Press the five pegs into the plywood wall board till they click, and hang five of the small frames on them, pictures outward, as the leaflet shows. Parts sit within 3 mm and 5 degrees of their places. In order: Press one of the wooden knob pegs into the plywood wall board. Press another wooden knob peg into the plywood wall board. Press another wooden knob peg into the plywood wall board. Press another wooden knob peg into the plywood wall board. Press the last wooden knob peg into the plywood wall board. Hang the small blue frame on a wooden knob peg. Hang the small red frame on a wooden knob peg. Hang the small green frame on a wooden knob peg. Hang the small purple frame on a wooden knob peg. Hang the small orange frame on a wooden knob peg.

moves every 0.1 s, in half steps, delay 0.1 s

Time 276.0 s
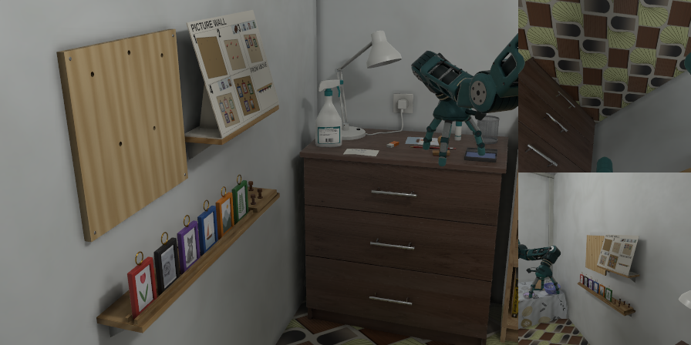C518 R623616638500600500400500497148t500416653i573542653m427542653e627562575

hold
R488504502502494501500t500506500i495497500m505497500
R472508504503484503500t500512500i490494500m510494500
R451514503505472504500t500511500i490494500m510494500
R436518501506466507500t500509500i491495500m509495500
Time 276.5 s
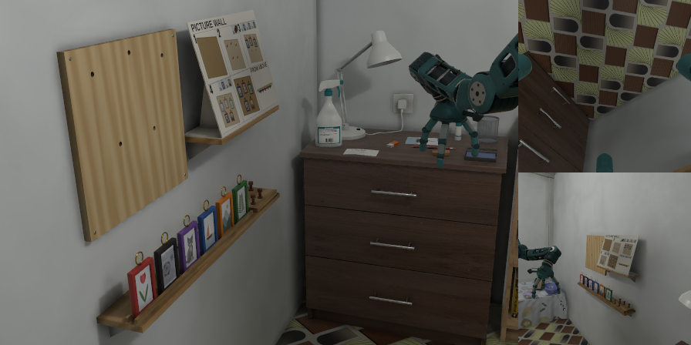C518 R618617639498600502401499487131t500426653i564537653m436537653e625563574

R430520496506462507500t500506500i491495500m509495500
R429520494506462507500t500505500i491495500m509495500
R429520489506462507500t500505500i491495500m509495500
R427520487506464507500t500507500i491495500m509495500
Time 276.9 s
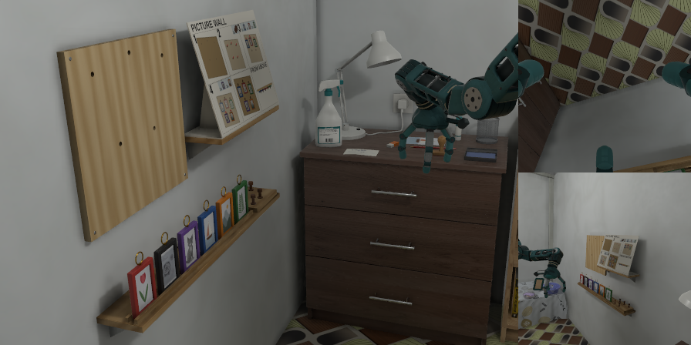C518 R603621638493600505408495461110t500434653i554531653m446531653e621565569

R428518485504464506500t500508500i491495500m509495500
R428518480504464506500t500508500i490494500m510494500
R429518479504464506500t500508500i490494500m510494500
R428518474506464507500t500508500i490494500m510494500
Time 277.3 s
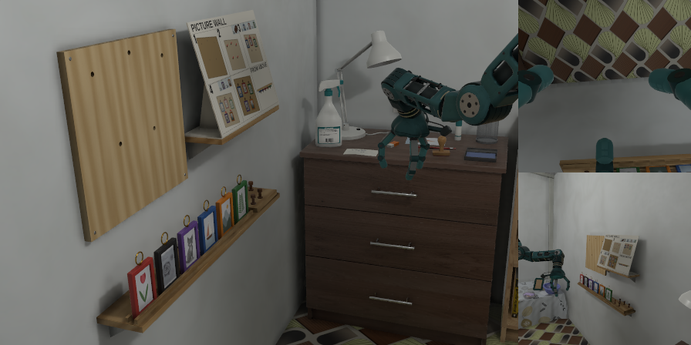C518 R589625634488599505421493439087t500443653i543525653m457525653e617567565

R431516473506464507500t500508500i490494500m510494500
R431516469504464506500t500508500i489494500m511494500
R432514467504466506500t500511500i489494500m511494500
R432516465504466506500t500512500i489493500m511493500
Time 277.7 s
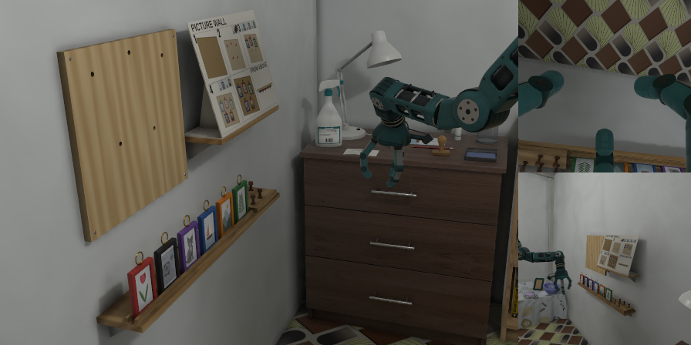C518 R574628628483598504440493421061t500454653i530518653m470518653e614568560

R435516464506466507500t500513500i489493500m511493500
R437514460504466506500t500513499i494497499m506497499
R438512456504468506500t500513499i494497499m506497499
R439512455506468507500t500513500
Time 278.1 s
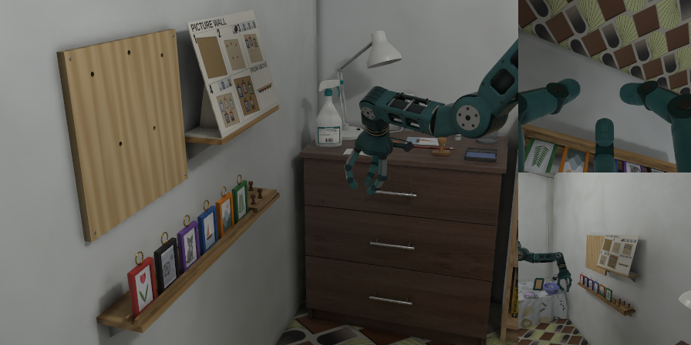C518 R561631620479598503460494408035t500470652i521512652m479512652e612570555

R440514451506468507500t500507497i488493495m512493495
R441514449504468506500t500501500i499499500m501499500
R444512448504468506500t500502500i499499500m501499500
R445512446504468506500t500513496i489494494m511494494
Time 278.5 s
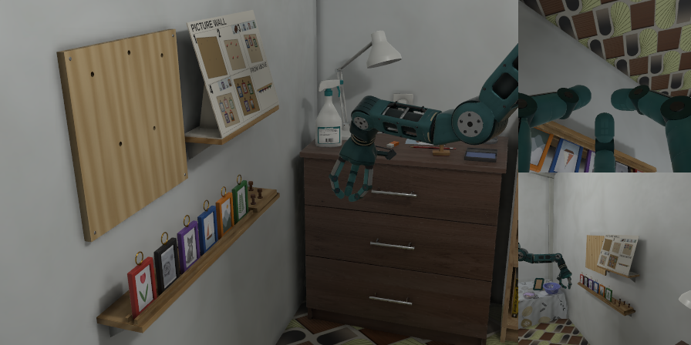C518 R549634609475597501483496402023t500476652i516509651m484509651e610572549

R448512443504468506500t500500501i503502501m497502501
R451510442504468506500t500501500i499499500m501499500
R453510441506470507500t500494503i509505504m491505504
R454510439506470507500
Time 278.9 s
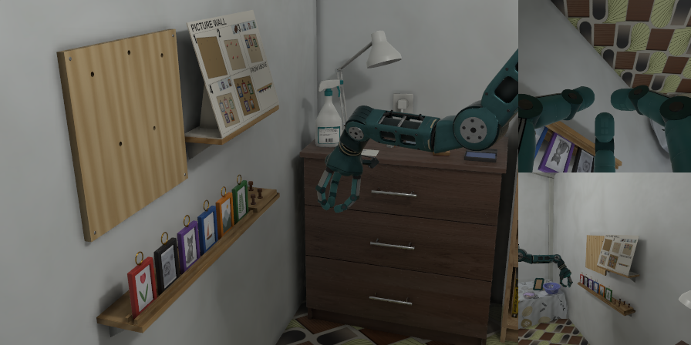C518 R538636598471596498505499400019t500480652i514508651m486508651e610574544

R457510436504470506500
R457508436504470506500i502501501
R460510435504472506500
R464510435506472507500
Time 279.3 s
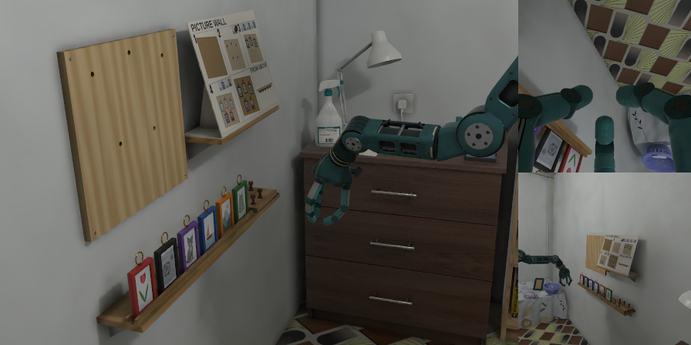C518 R529638585468595495526503403026t500478653i519511652m482511652e609575539

R467510434504472506500
R468508432503472508500
R471508431503472508500
R475508431506474507500
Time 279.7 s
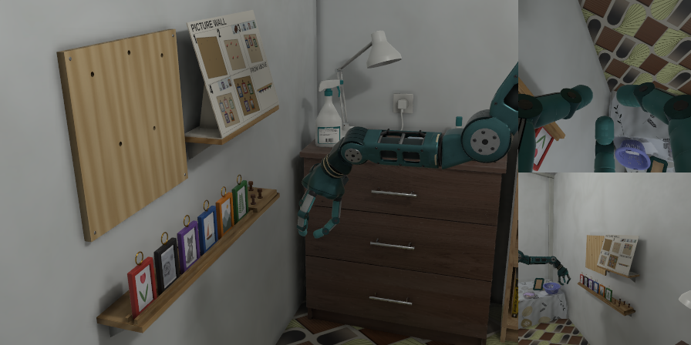C518 R523640571465593491544508410026t500478653i519511652m482511652e610577534

R476506429504474506500
R478508430504474506500
R482508429504474506500
R485508428504474506500
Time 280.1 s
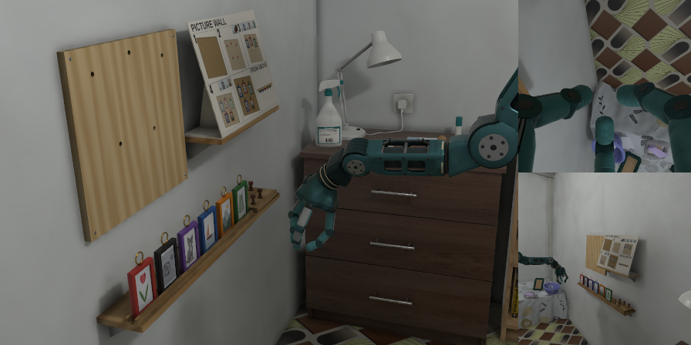C518 R518642556464592488559513420026t500478653i519511652m482511652e612578530

R487506429503474508500
R488508430503474508500
R493508430504476506500
R495506430504476506500
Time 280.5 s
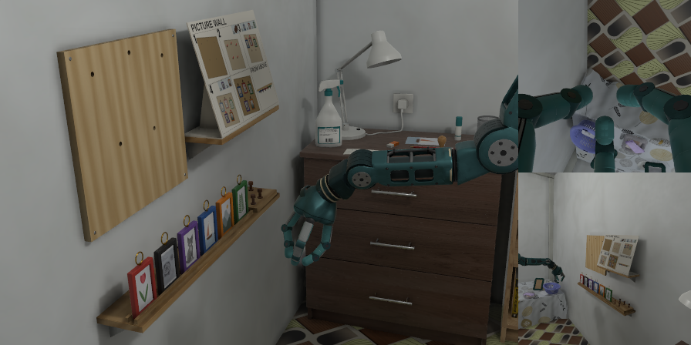C518 R516643541462591484572518433026t500478653i519511652m482511652e613579526

R499506436503480503500
R501508446501482503500
R502506464501488503500
hold
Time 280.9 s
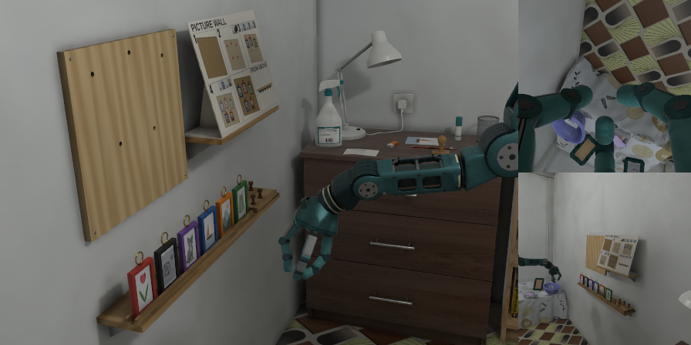C518 R516645530462591481579521443026t500478653i519511652m482511652e615580523

hold
hold
hold
B501500496
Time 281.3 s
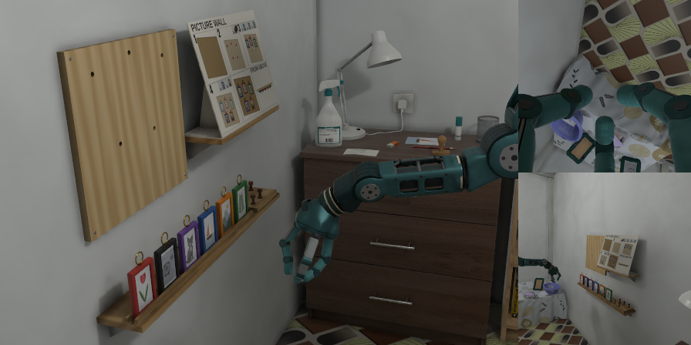C518 R516645530462591481579521443026t500478653i519511652m482511652e615580523

B504500487
B507500473
B511500458
R497502503 B514499445
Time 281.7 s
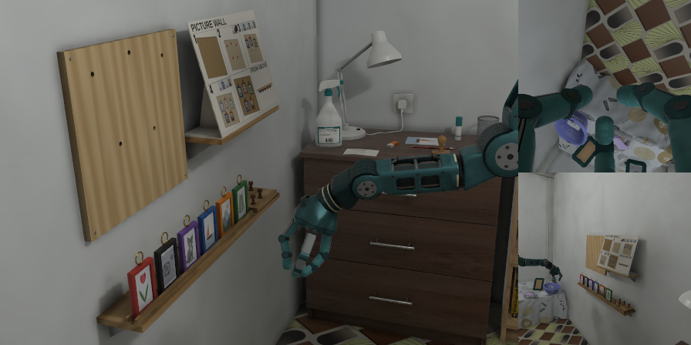C518 R515644540461590484575522438026t500478653i519511652m482511652e613580526

R498502504 B517499435
B519499429
R501500503 B520499424
B521498420
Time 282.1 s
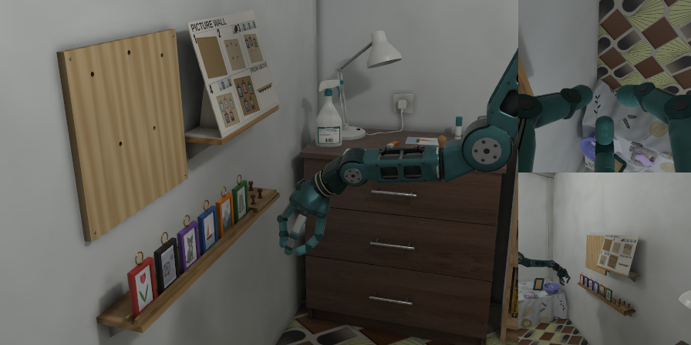C518 R514645570458591492562521424026t500478653i519511652m482511652e608580537

B521498419
B521498422
B519499429
B517499436
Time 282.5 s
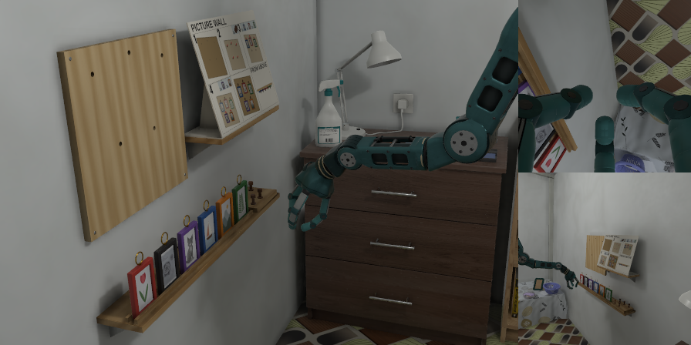C518 R521645606458591502541521411026t500478653i519511652m482511652e605580550

B514499445
R501498498 B511499456
B508499470
R499498497 B505500484
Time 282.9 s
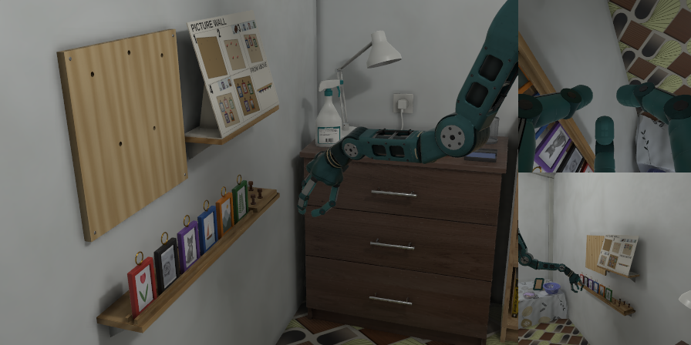C518 R528645622458591506532521408026t500478653i519511652m482511652e605580558

R498500495 B506500493
B514500492
B529499483
B543499474
